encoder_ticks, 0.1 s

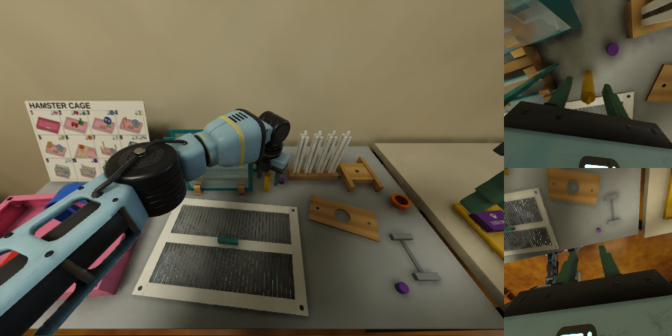R joints 150 74 -85 129 119 -110 61, 335 -329 1083, 1 0 -100, 0 -100 0, 40. L joints 113 -10 -94 42 88 -83 21, 604 -56 826, 0 0 -100, -50 -86 0, 56. Torso joints 374. Base. Head 0 45. Camera 207 0 1278, 71 0 -71, 0 -100 0
3756,2888,1082,3514,3406,793,2741,40,3339,1935,979,2520,3051,1099,2292,56,374,0,0,2048,2048,2561

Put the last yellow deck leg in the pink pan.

3756,2888,1082,3514,3406,793,2741,40,3339,1937,979,2522,3051,1099,2292,16,374,0,0,2048,2047,2561
